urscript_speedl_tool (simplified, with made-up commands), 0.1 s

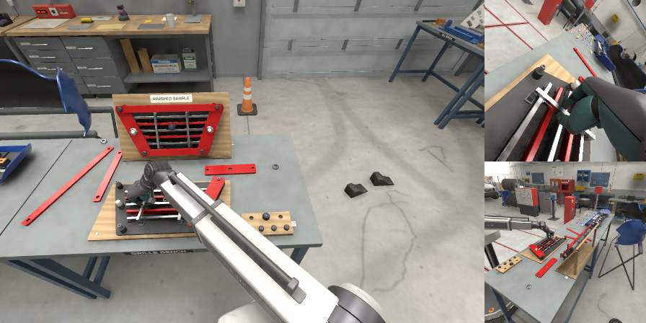R -396 751 468, -1 100 6, -100 -1 0, 0, tips 17 40 121, 17 60 122, 7 32 70, -8 29 64, -17 31 56. Base. Head -3 47. Camera 803, 0 73 68, 100 0 0

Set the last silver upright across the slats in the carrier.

speedl(in_tool([0.004, 0.003, 0.032, 0.00, 0.00, 0.00]), a=5)
rq_move(255)
set_thumb([0.000, 0.000, 0.000])
set_index([0.000, 0.000, 0.000])
set_middle([0.000, 0.000, 0.000])
set_ring([0.000, 0.000, 0.000])
set_little([0.000, 0.000, 0.000])
set_base([0.000, 0.000, 0.00])
set_head([0.00, 0.00])
